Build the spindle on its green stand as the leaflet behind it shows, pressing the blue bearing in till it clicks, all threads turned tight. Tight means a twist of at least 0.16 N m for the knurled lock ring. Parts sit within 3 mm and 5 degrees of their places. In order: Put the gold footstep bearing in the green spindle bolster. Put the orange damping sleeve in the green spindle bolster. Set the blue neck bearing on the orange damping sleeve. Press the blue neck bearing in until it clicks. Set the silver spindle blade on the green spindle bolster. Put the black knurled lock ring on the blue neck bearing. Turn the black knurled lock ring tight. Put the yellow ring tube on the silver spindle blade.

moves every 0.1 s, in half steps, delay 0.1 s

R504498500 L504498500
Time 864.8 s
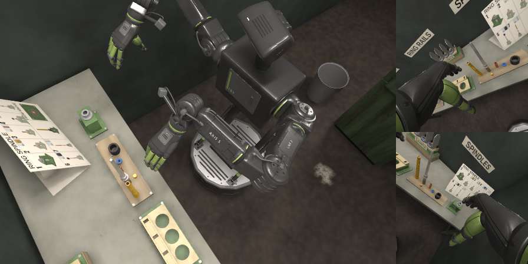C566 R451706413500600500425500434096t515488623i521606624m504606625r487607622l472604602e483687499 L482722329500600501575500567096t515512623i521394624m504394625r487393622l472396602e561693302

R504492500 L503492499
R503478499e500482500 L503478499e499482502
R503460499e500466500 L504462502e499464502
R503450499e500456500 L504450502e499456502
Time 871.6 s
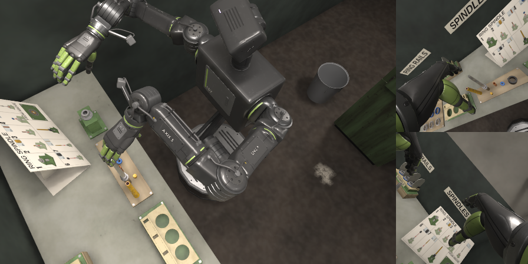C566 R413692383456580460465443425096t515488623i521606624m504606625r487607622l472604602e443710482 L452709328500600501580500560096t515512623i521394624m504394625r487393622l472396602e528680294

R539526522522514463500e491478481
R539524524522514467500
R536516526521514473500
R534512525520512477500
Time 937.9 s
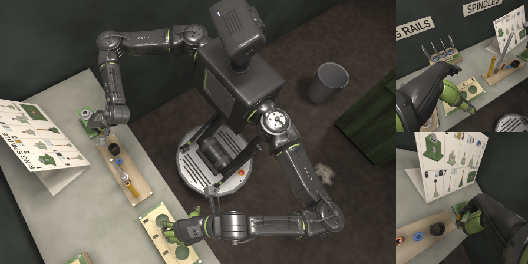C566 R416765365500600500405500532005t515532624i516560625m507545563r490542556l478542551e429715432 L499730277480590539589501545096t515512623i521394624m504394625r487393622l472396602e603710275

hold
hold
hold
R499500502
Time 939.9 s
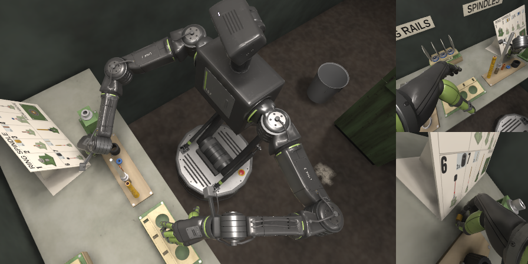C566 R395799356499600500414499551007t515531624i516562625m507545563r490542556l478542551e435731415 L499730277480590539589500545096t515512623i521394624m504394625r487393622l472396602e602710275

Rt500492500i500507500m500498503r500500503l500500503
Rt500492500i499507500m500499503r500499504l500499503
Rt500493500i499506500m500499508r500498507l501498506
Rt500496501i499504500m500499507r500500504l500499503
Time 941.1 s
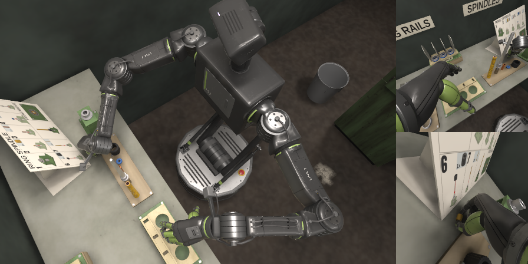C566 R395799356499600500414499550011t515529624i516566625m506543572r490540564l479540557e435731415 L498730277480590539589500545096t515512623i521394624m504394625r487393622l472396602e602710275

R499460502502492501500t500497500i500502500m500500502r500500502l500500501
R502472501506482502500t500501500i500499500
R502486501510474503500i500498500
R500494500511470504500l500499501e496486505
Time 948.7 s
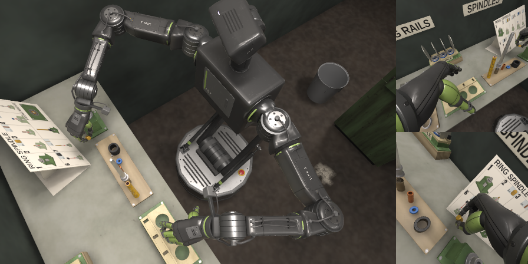C566 R400767362506600493443497418005t515532624i516559626m506544566r490542558l478541553e432706457 L498730277480590539589500545096t515512623i521394624m504394625r487393622l472396602e602709275

R499468529479504468500
R497472530479502468500
R494478534480504469500
R490482539480504469500
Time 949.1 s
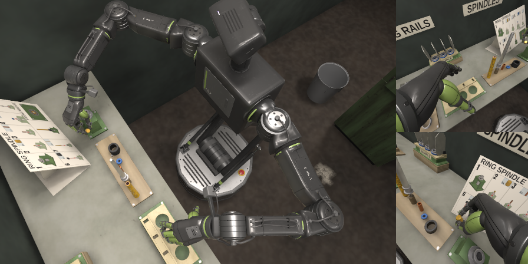C566 R401760366526594478441497420005t515532624i516559626m506544566r490542558l478541553e434709465 L498730277480590539589500545096t515512623i521394624m504394625r487393622l472396602e602709275

R486488544479504468500
R481494548479504468500
R475500553479504468500
R472504556479504468500e507522511
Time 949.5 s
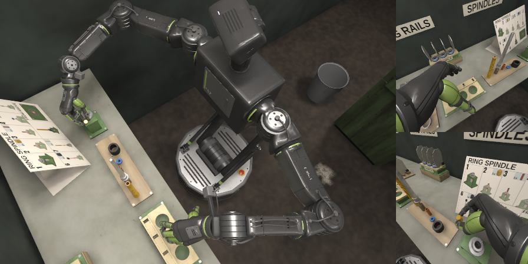C566 R398756376548579461438499422005t515532624i516559626m506544566r490542558l478541553e437714471 L498730277480590539589500545096t515512623i521394624m504394625r487393622l472396602e602709275

R471508558479502468500e502520501
R472512556480502471500e500528494
R476516551481504473500e499544489
R485526535487502481500e500544485
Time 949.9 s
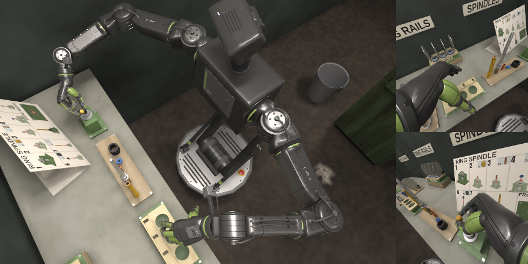C566 R393757387561561449436500423005t515532624i516559626m506544566r490542558l478541553e438720472 L498730277480590539589500545096t515512623i521394624m504394625r487393622l472396602e602710275

R494536519495500490500e502532486
R501522504497500495500e499520489
R502506501
hold
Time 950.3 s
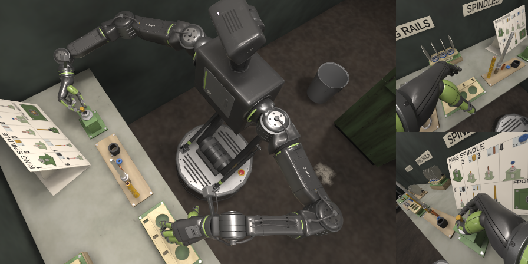C566 R389763393567549444435501424005t515532624i516559626m506544566r490542558l478541553e438727470 L498730277480590539589500545096t515512623i521394624m504394625r487393622l472396602e602710275

hold
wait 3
R503496499
hold
hold
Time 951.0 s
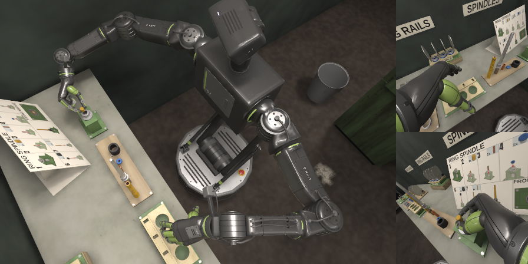C566 R389763393567549444435501424005t515532624i516559626m506544566r490542558l478541553e438727470 L498730277480590539589500545096t515512623i521394624m504394625r487393622l472396602e602710275

hold
R502498501
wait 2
R504506499
R506514500
R504516499
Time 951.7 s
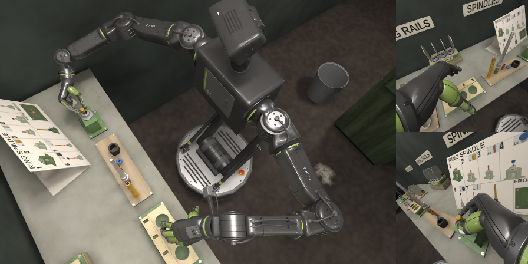C566 R390764392567549444435501424005t515532624i516559626m506544566r490542558l478541553e438727470 L498730277480590539589500545096t515512623i521394624m504394625r487393622l472396602e602710275

R502514501e504518495
R502512501e504520495
R503514503
hold
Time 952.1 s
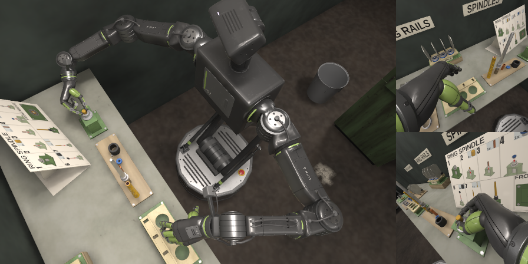C566 R390768392567548444435501424005t515532624i516559626m506544566r490542558l478541553e439730469 L498730277480590539589500545096t515512623i521394624m504394625r487393622l472396602e602710275

Rt501509498m500500499
Rt501510497i501491497l501500499
Rt500511497i501490497m500501498r500501499l500501498
Rt500513496i501488496m500501498r500501498
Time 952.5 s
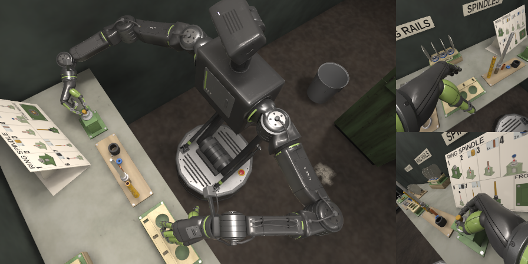C566 R390768392567548443435501424005t516532624i516559626m506544566r490542558l478541553e439731469 L498730277480590539589500545096t515512623i521394624m504394625r487393622l472396602e602710275

Rt501514496i502487496
Ri502489497m500500499
Rt500508498i501495499m500498503
Rt499492502i500512502m499496519r500499501
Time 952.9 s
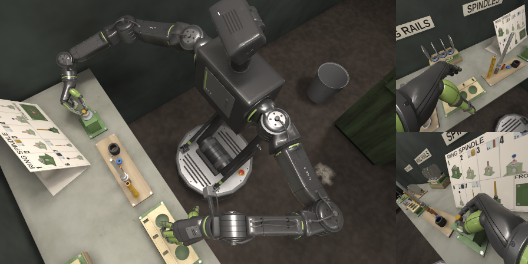C566 R390768392567548443435501424004t517533624i516560626m506545564r490543556l478542551e439731469 L498730277480590539589500545096t515512623i521394624m504394625r487393622l472396602e602710275

Rt498473503i501530502m498515549r500498503l501500501
Rt498458499i506538499m499549555r501497505l501498505
Rt499465497i505526498m499564537r500499505l501498507
Rt500480496i506518496m501550514l500499503
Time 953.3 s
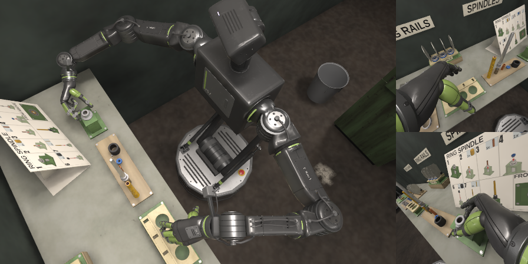C566 R390769393567549444435501424067t515501626i520593627m505571621r490540561l479540555e439731469 L498730277480590539589500545096t515512623i521394624m504394625r487393622l472396602e602710275

Rm502522500r500500502l500500502
R502498501r500500502l500500502
R502494501t500506501i500494500m501495499r500500503l501499503
R505474497501500503500t500511501i500489501m500488500
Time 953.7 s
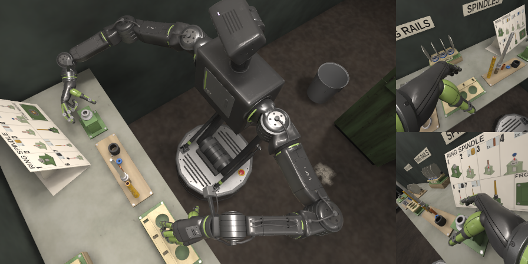C566 R390769392567549444435502424096t515488623i524605625m506606625r490540564l478540559e439731469 L498730277480590539589500545096t515512623i521394624m504394625r487393622l472396602e602710275

R509456490505502506500t500514501i500487500m500488500e505490518
R520460475511502512500t500512500i500488500m500488500
R532476460517502518500t500511500i500488500m500488500
R539486449520502523500t500512500i500487500m500488500
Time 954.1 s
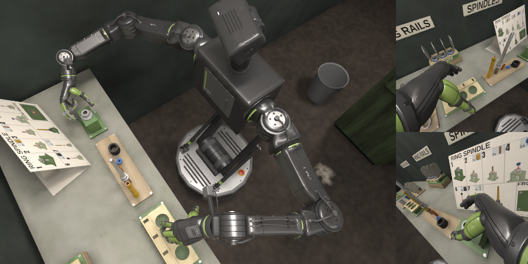C566 R393762388563556447434502425069t515505625i523588625m506590625r490540566l479539560e440729472 L498730277480590539589500545096t515512623i521394624m504394625r487393622l472396602e602710275

R543492444521502527500t500512500i500488500m500488500
R545496443523502528500t500511500i500488500m500488500
R548496442525502529500t500509500i500495500m500489500
R548498442525502529500t500502500i500496500m500495500
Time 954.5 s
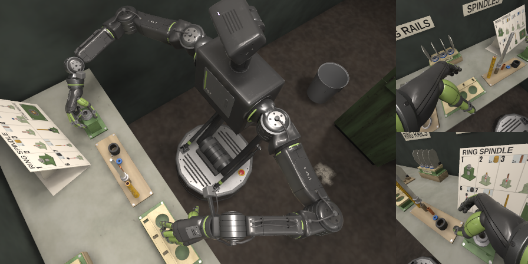C566 R400762378552573456433503426043t515517625i523574625m506576625r490540566l479539560e440724474 L498730277480590539589500545096t515512623i521394624m504394625r487393622l472396602e602710275

R546498441523502528500t500503500m500497500
R546498439523502528500i500498500l500500499e478478457
R546498441523502528500t500507499i500496499m500496499r500500499l500500498
R543498442525502529500t500503500i500499500m500499500r500500501l500500499
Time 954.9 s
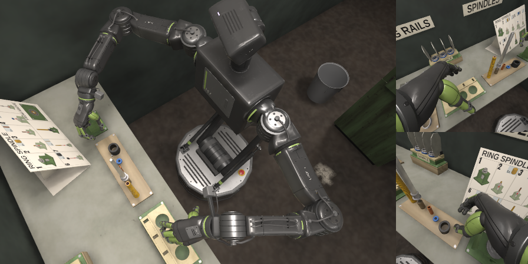C566 R410763365534589470431502427033t515522625i523570625m506570625r490540566l479539560e436719468 L498730277480590539589500545096t515512623i521394624m504394625r487393622l472396602e602710275

R544500440525504527500t499500500i500501500m500501500r500500501l500500501
R546502439523504528500t500498500l500500501
R546504439523502528500m500501500
R549518438520502523500
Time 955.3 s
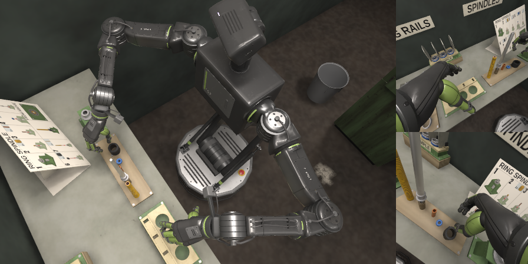C566 R420765350512599490429501429031t515524624i523570625m506570625r490540566l479539560e431717452 L498730277480590539589500545096t515512623i521394624m504394625r487393622l472396602e602710275

R549534438515502517500e498504401
R543548444509502511500
R533550456
R522548476
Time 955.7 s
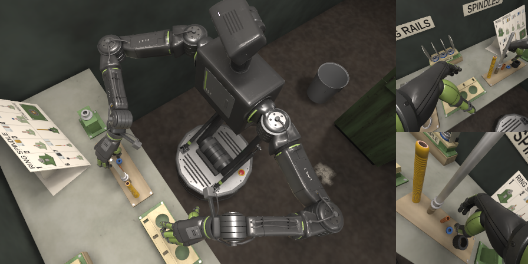C566 R428773337501600500428501430031t515524624i523570625m506570625r490540566l479539560e430718431 L498730276480590539589500545096t515512623i521394624m504394625r487393622l472396602e602710275

R511536491
R504520499
hold
hold
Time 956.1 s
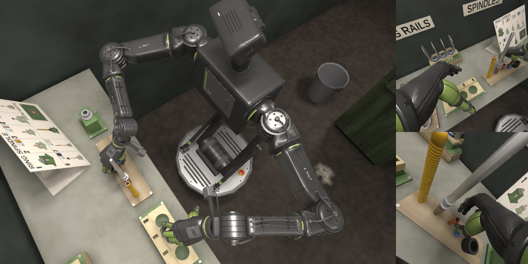C566 R430780334501600500428501430031t515524624i523570625m506570625r490540566l479539560e431723426 L498730277480590539589500545096t515512623i521394624m504394625r487393622l472396602e602710275

hold
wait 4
R498498506
hold
hold
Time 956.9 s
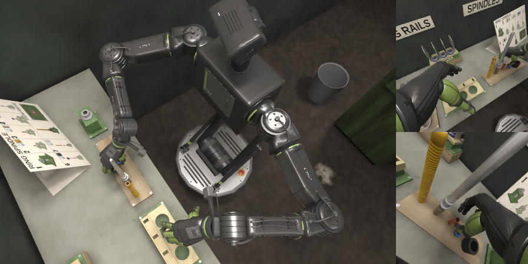C566 R430780334501600500428501430031t515524624i523570625m506570625r490540566l479539560e431723426 L498730277480590539589500545096t515512623i521394624m504394625r487393622l472396602e602710275

hold
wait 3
R501512503
R503524503499498502500
R503526505
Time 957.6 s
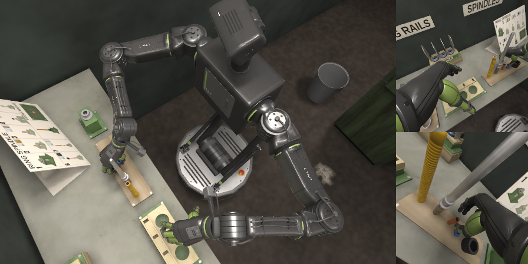C566 R430780335501600500428501430031t515524624i523570625m506570625r490540566l479539560e431724426 L498730277480590539589500545096t515512623i521394624m504394625r487393622l472396602e602710275

R501520504
R501512504
R501502503
hold
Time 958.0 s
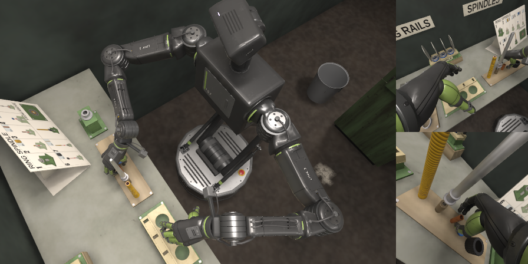C566 R430786335500600500429500430031t515524624i523570625m506570625r490540566l479539560e432727427 L498730277480590539589500545096t515512623i521394624m504394625r487393622l472396602e602710275

Rt500505500i500496500m500495500
hold
Ri500496500m500495500
Rt500504500i500496500m500495500
Ri500496500m500495500
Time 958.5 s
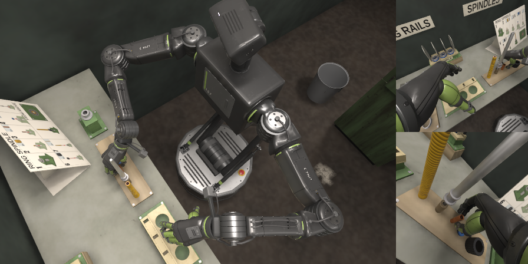C566 R431786335500600500429500430022t515528624i523566625m506565625r490540566l479539560e432727427 L498730277480590539589500545096t515512623i521394624m504394625r487393622l472396602e602710275

Rt500504500i500496500m500495500
Rt500504500i500496500m500495500
Rt500504500i500496500m500495500
Rt500499500i500495500m500499500
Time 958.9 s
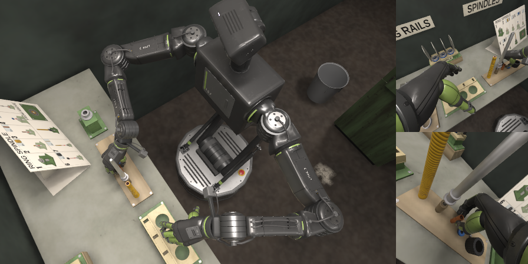C566 R431786335500600500429500430013t515532624i523561625m506559625r490540566l479539560e432727427 L498730277480590539589500545096t515512623i521394624m504394625r487393622l472396602e602710275

Ri500495500
Rt500503499i500499500m500498499
Rt500510498i500499499m500495498r500500499l500500499
Rt501513497i499497499m500494498r500500497l501500497
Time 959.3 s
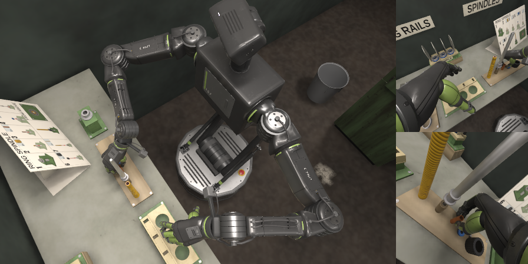C566 R431786335500600500429500430012t515531625i524557626m506558626r490540566l479539560e432727427 L498730277480590539589500545096t515512623i521394624m504394625r487393622l472396602e602710275

Ri499496498
R501494503i499495498m499494497r500500497l501501497
R499466502m499493497r500500497e496480499
R496434505r500500497l500500498e492462504
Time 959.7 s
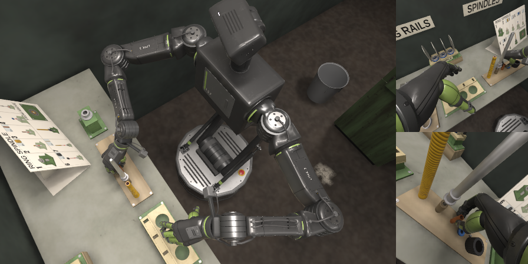C566 R431786335500600500429500430009t515534624i524558625m507558626r490540563l479539556e432727427 L498730277480590539589500545096t515512623i521394624m504394625r487393622l472396602e602710275

R488416519r500500497l500500498e490452518
R478416535t501511496i499495498r500500497l500500498
R464420554501500498500t501513496i499494498m500493497l500501498
R454426567t501514496m500492497r500501497l500501498
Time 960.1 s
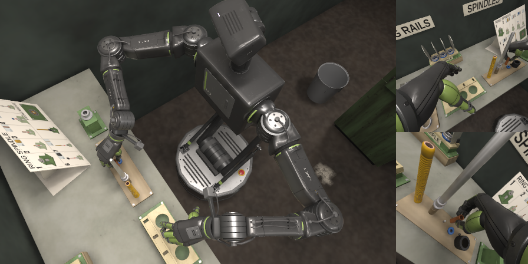C566 R428770339500600500429500430008t516534624i524558625m506557625r490540560l479540554e430718431 L499730277480590539589500545096t515512623i521394624m504394625r487393622l472396602e602710275

R449430574
R449432574l500501499
R449434576t501514495i498493498m499492496r499501499l500501499e510470574
R446442578e514472569
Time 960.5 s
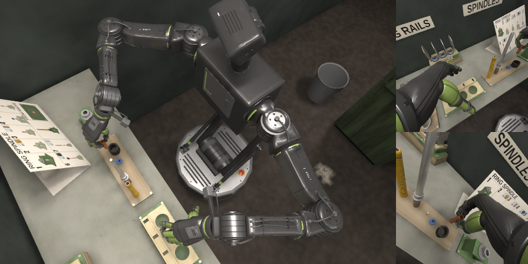C566 R418754354501600500429500430008t516534624i524558625m507557626r490541557l478541552e430711448 L498730277480590539589500545096t515512623i521394624m504394625r487393622l472396602e602710275

R443456583
R438472590r500502499
R436488591
R436504589
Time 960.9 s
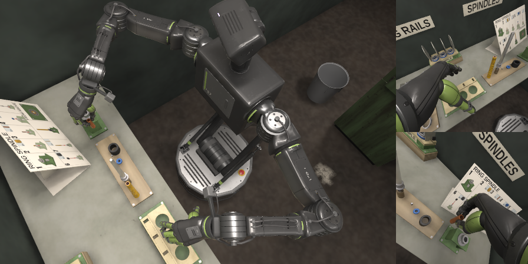C566 R406744372501600499429500429008t516534624i524558625m506557626r490542556l478542551e434707464 L498730277480590539589500545096t515512623i521394624m504394625r487393622l472396602e602710275

R446514579
R457518564
R473528540
R488534519
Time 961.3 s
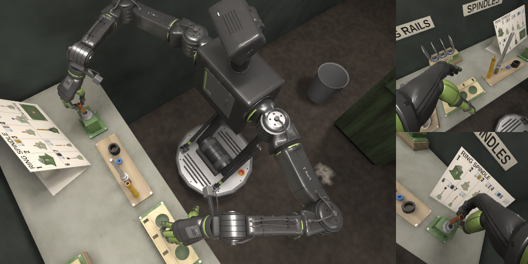C566 R394747389501600499429500429008t516534624i524558625m506557626r490543556l478542551e439710476 L498730277480590539589500545096t515512623i521394624m504394625r487393622l472396602e602710275

R498524508
hold
R502498501
hold
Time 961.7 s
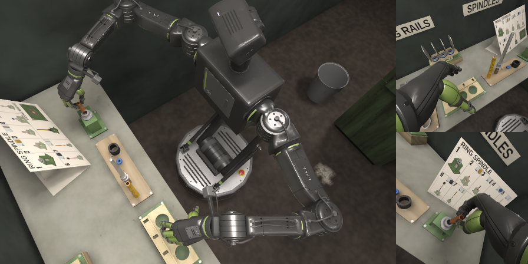C566 R392752392501600499429500430008t516534624i524558625m506557626r490543556l478542551e440711478 L498730277480590539589500545096t515512623i521394624m504394625r487393622l472396602e602710275

hold
hold
R503498499
R503498497
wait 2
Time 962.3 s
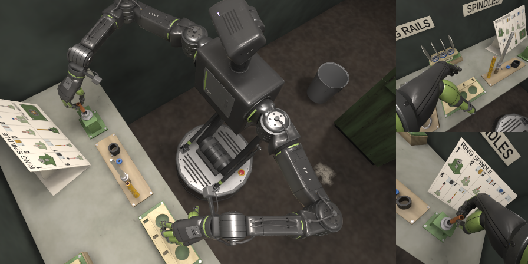C566 R392752391501600499429500430008t516534624i524558625m506557626r490543556l478542551e440711477 L498730277480590539589500545096t515512623i521394624m504394625r487393622l472396602e602710275

hold
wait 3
R503506503497500501500e501494504
R505514506497500503500
R504518508497500503500t500513496
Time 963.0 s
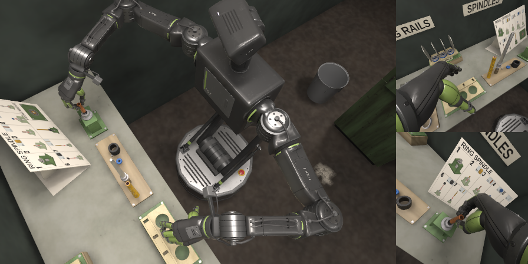C566 R392754391500600498429499430008t516534624i524558625m506557626r490543556l478542551e440711478 L498730277480590539589500545096t515512623i521394624m504394625r487393622l472396602e602710275

R505524506497500501500
R501530503497500501500
R501536503
R502540501
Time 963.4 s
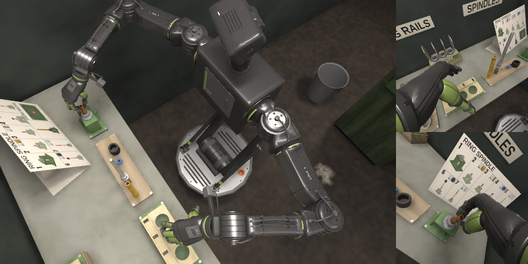C566 R392759392499600497429497430008t516534624i524557625m506557625r490543556l478542551e441712480 L498730277480590539589500545096t515512623i521394624m504394625r487393622l472396602e602710275

R502540501
R502526501
hold
hold
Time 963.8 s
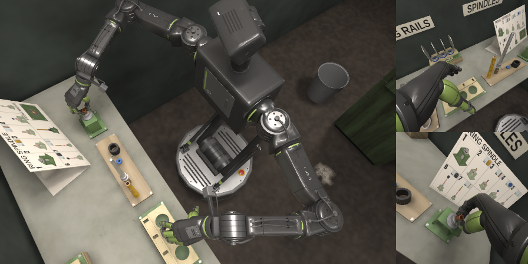C566 R392767392499600497429497430008t516534624i524557625m506557625r490543556l478542551e441714479 L498730277480590539589500545096t515512623i521394624m504394625r487393622l472396602e602710275

hold
Rt500507498i499497499m500496498
R501494503t500499500i500499500m500499500
Rt500498500i500502500m500502500
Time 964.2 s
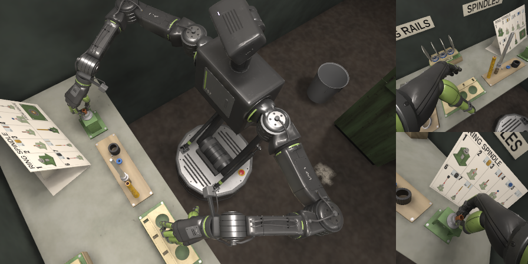C566 R392767392499600497429497430008t516534624i524558625m506557626r490543556l478542551e441714479 L498730277480590539589500545096t515512623i521394624m504394625r487393622l472396602e602710275

Rt500496500i500504500m500504500
R502498501t500491500i500511500m500512500r500499502l500499501
R502494501t500486500i500516500m500517500r500496504l501497503
R503476499t500490500i500512500m500513500r500499505l501498505
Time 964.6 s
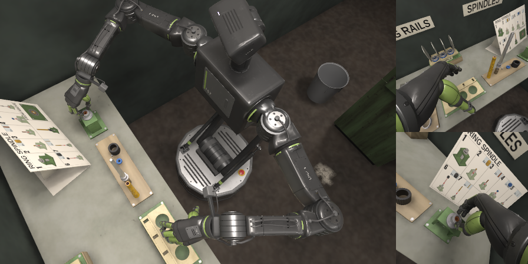C566 R392767392499600497429497430025t515526625i524566626m506566626r490543557l478541552e441714480 L498730277480590539589500545096t515512623i521394624m504394625r487393622l472396602e602710275

R508460496r500499503
R515468486m500501500r500501504l500500502
R526486470r500501503l500500502
R541502450r500500503
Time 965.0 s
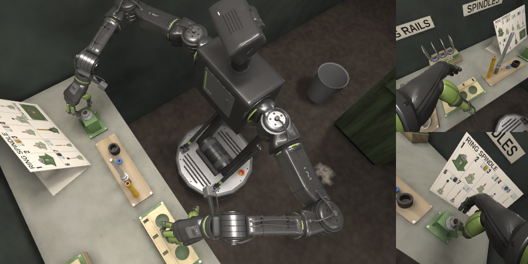C566 R394761390499600497429497430042t515518625i524575626m506575626r490541562l478539556e441713479 L498730277480590539589500545096t515512623i521394624m504394625r487393622l472396602e602710275

R554512435503500499500l501500502
R561518427e473504445
R561518425501502498500r500499501l500500502e474506437
R561516425501502498500r500499501e474506429
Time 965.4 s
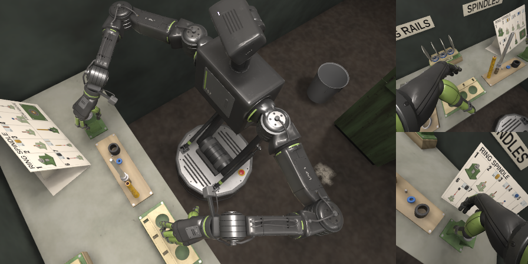C566 R405764375500600498429498430042t515518625i524575626m506575626r490541565l479539558e436714470 L498730277480590539589500545096t515512623i521394624m504394625r487393622l472396602e602710275

R561520425r500499501l500500501
R561524427r500500501
R557530432501500498500
R550544442
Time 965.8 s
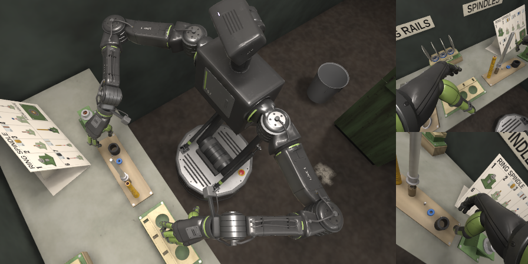C566 R417768360500600499428499430042t515518625i524575626m506575626r490540566l478539559e431717454 L498730277480590539589500545096t515512623i521394624m504394625r487393622l472396602e602710275

R540554452
R533560462
R527558469e503528457
R517548480
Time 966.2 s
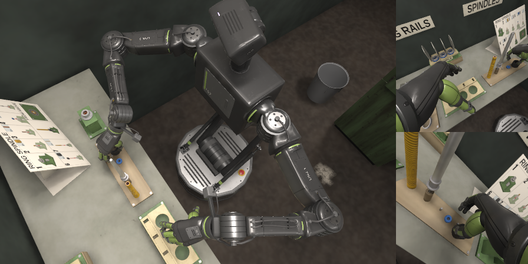C566 R425780348501600500428501430042t515518625i524575626m506575626r490540566l479539560e430724441 L498730277480590539589500545096t515512623i521394624m504394625r487393622l472396602e602710275

R509534492
R504520501
hold
hold
